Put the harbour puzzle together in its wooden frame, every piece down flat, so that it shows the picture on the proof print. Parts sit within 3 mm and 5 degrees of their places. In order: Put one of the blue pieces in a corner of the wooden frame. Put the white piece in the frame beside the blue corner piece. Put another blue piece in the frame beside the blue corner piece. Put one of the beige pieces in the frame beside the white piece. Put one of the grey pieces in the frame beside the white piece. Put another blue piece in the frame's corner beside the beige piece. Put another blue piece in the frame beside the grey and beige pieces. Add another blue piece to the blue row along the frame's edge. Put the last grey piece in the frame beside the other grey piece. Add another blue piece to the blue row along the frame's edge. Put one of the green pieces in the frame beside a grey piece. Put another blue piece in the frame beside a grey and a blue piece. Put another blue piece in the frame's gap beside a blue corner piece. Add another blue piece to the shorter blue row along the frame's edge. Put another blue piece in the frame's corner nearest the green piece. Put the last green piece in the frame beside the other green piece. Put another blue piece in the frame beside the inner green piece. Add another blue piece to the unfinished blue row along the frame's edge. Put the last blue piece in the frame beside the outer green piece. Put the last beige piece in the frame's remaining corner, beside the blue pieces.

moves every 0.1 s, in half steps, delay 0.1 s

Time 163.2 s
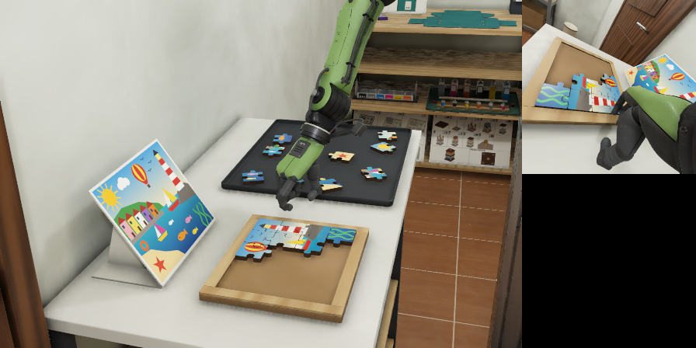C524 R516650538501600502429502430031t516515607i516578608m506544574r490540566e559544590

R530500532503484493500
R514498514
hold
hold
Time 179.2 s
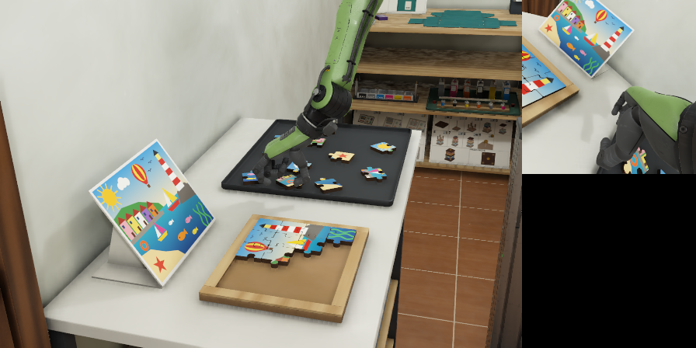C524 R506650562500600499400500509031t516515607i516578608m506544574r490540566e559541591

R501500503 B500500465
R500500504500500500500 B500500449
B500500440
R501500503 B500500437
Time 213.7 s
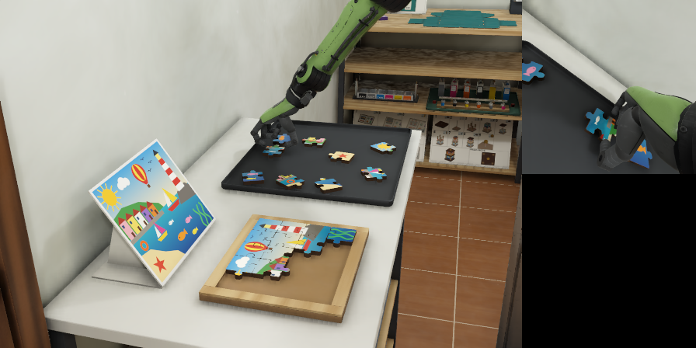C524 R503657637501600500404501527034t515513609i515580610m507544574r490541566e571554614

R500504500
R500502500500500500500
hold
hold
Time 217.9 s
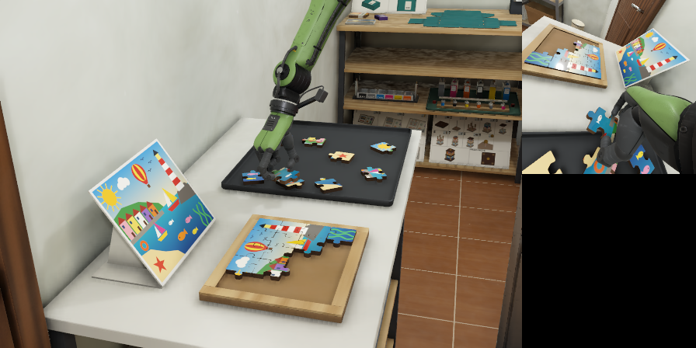C524 R506647570516599502431513429028t516518607i516576608m507545563r490543556e551536602

B500500529
R500498496 B500500544
B500500556
R500498496 B500500564
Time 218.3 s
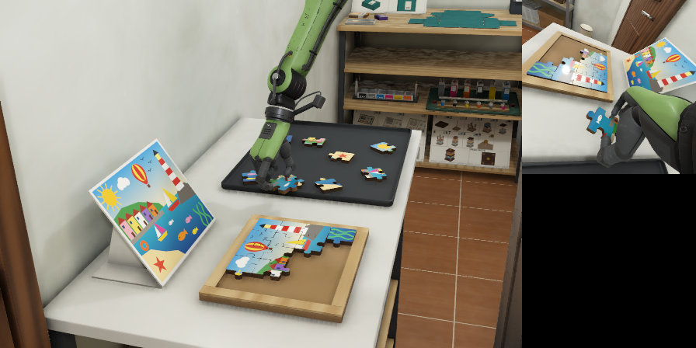C524 R503646550516599504440513421028t516518607i516576608m507545563r490543556e544536587

B500500569
B500500570
B500500568
B500500562
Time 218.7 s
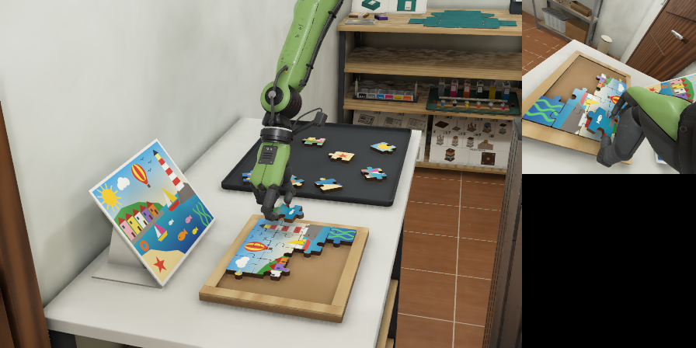C524 R506646516515599507458513410028t516518607i516576608m507545563r490543556e538536561

R502500501 B500500553
B500500540
B500500526
R498500504 B500500511
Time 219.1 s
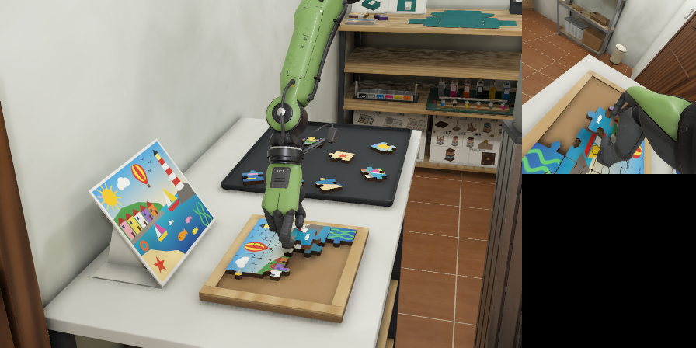C524 R511646496514599509470513405028t516518607i516576608m507545563r490543556e537536545

hold
hold
R500500500
hold
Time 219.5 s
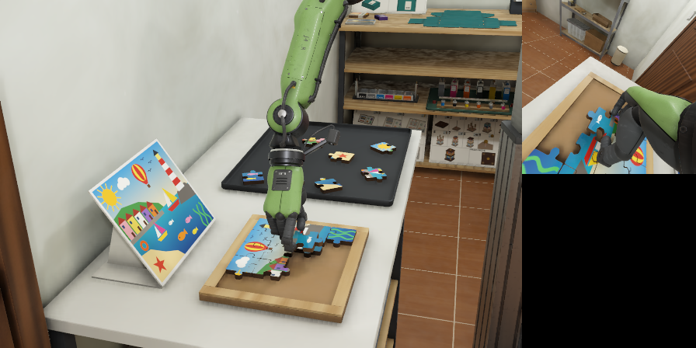C524 R511647496514599509470513405028t516518607i516576608m507545563r490543556e537536545

hold
R503512497491498507500
R505524493484496513500
R506524496487496512500
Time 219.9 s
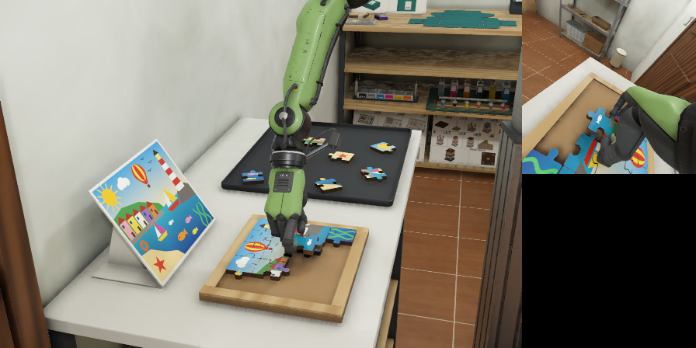C524 R511649495509600503471506404028t516518607i516576608m507545563r490543556e539541549

R503518499492498510500
R503512499495500507500
R501508498
R500506500497500501500
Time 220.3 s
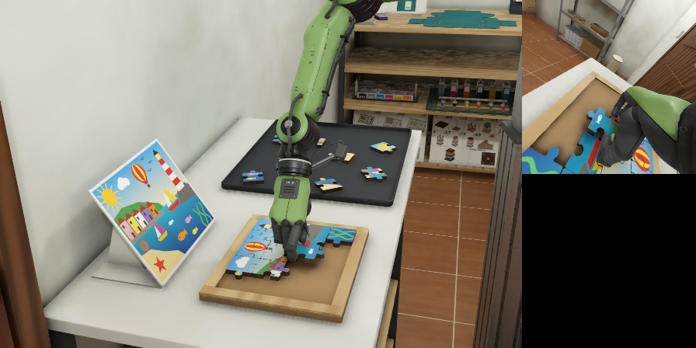C524 R511652495504600499472500404028t516518607i516576608m507545563r490543556e541546553

R502506501497500501500
R502506501497500501500
R500504500499500502500
R500504500499500502500
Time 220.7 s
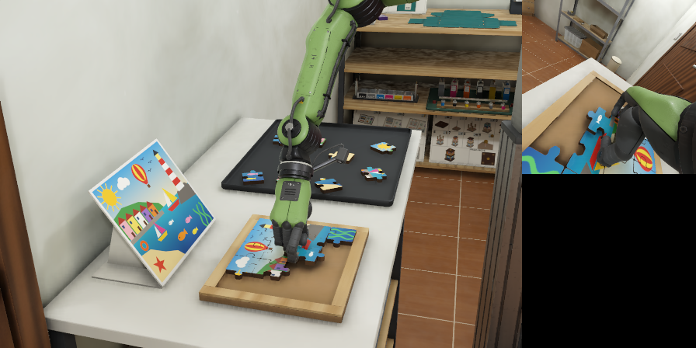C524 R511653495503600497472498404028t516518607i516576608m507545563r490543556e543548554

R501504498
R500504500497502501500
hold
hold
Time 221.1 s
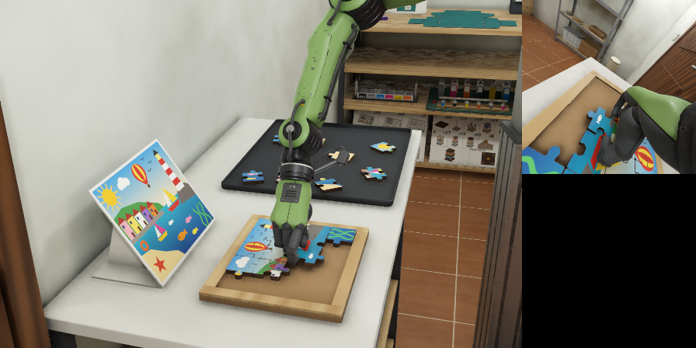C524 R511654495502600496471497404028t516518607i516576608m507545563r490543556e543550555

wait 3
R503500499
hold
hold
R500498500
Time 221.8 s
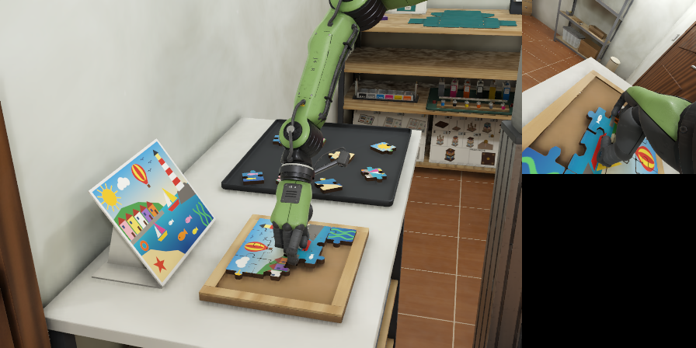C524 R511654495502600496471497404028t516518607i516576608m507545563r490543556e543550555

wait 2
Rt499506498i501493498
Rt500502499i501498499
Rt500499500i500501500
Rt500498501i500502500
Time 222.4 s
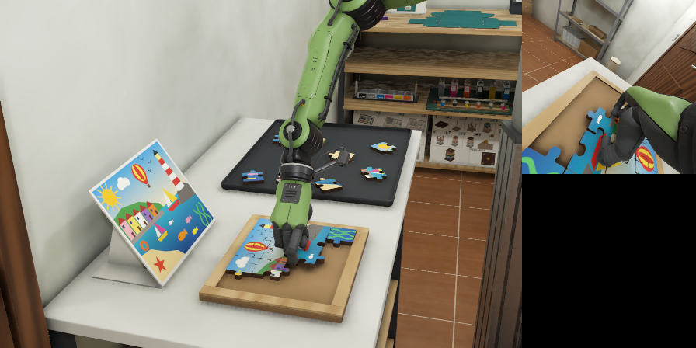C524 R511654495502600496471497404028t516518607i516577608m507545563r490543556e543550555

Rt499497501i499502500
Rm500499504r500499503
Rt500499500m500499507r500498506
Rm500499507r500497507
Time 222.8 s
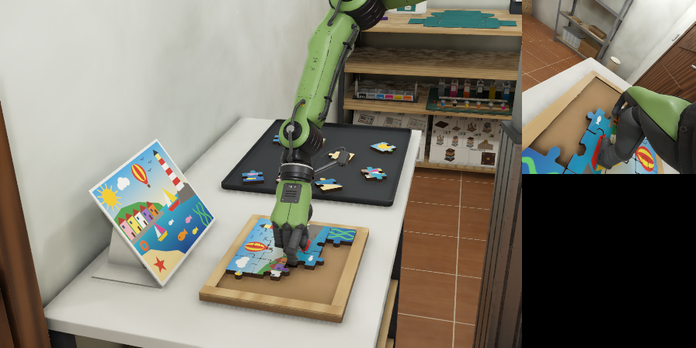C524 R511654495502600496471497404031t516515608i516578608m507544564r490542557e543550555

Rm500500506r500499505
Rm500500504r500500504
hold
R500498500m500500502r500500502
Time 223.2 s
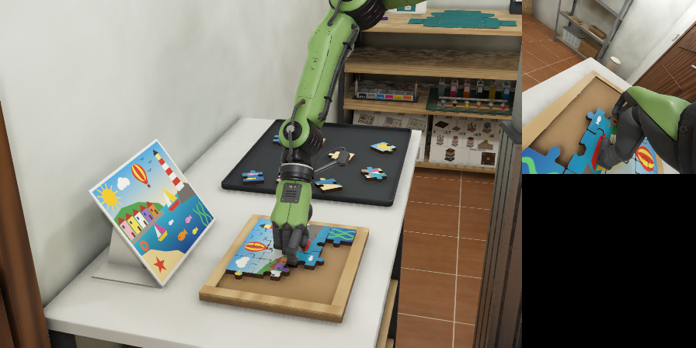C524 R511654495502600496471497404031t516515608i516579608m507543572r490540564e543550555

R498488499503500497500
R496478498507502492500
R483476504509506493500
R470482509508510497500
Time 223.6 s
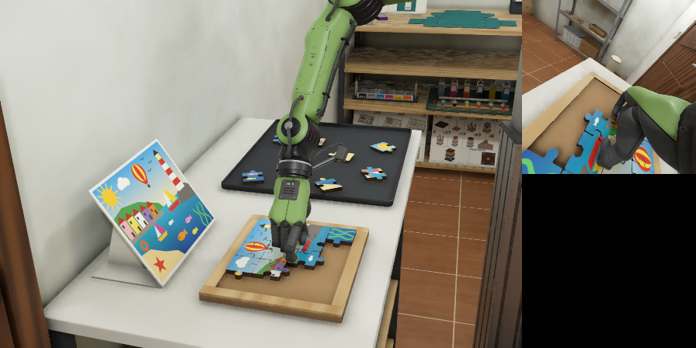C524 R510651495505600500470501405031t516515608i516579608m507543574r490540566e540544551

R477490508504508500500
R490496503
hold
hold
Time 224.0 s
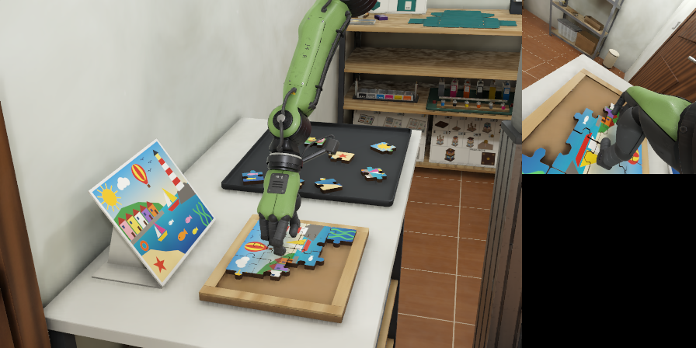C524 R506649496506600502466504406031t516515608i516579608m507543574r490540566e540542550

hold
B500500491
B500500475
R501500503 B500500457
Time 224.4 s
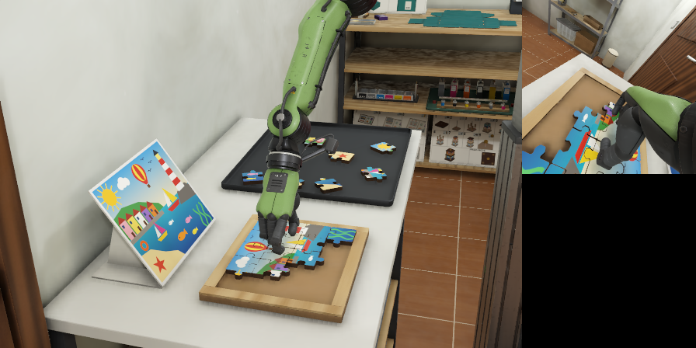C524 R506649499506600502464504407031t516515608i516579608m507543574r490540566e540542551

R500500504 B500500444
R500500504 B500500437
R499500502 B500500435
B500500440
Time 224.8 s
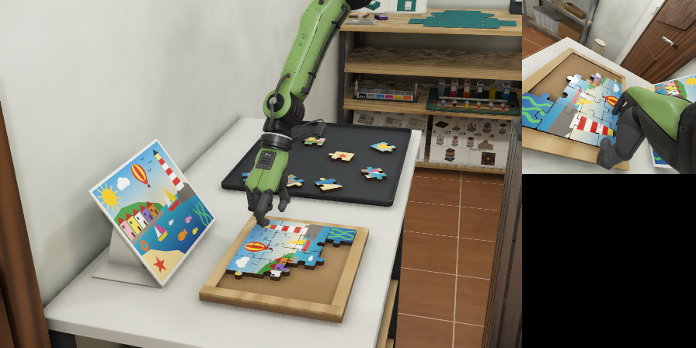C524 R500649531506600501447504416031t516515608i516579608m507543574r490540566e544542576

B500500449
B500500464
B500500481
R502498496
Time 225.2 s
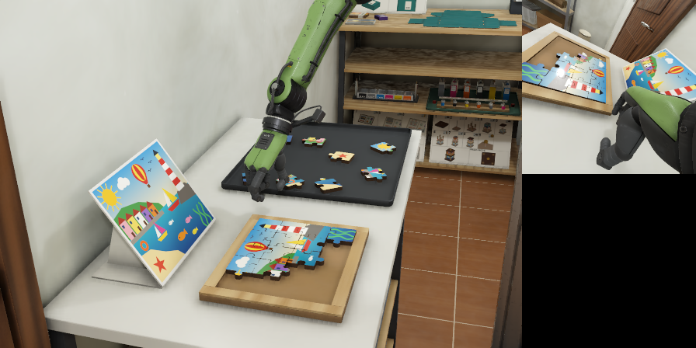C524 R499649550506600500437504422031t516515608i516579608m507543574r490540566e548543589

R502498494
hold
R500500500
hold
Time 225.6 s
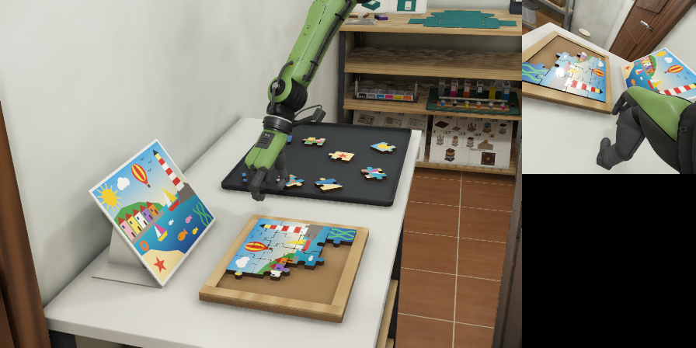C524 R499649550506600500437504422031t516515608i516579608m507543574r490540566e548542590

hold
hold
R488500523502512496500
R474498552505528493500
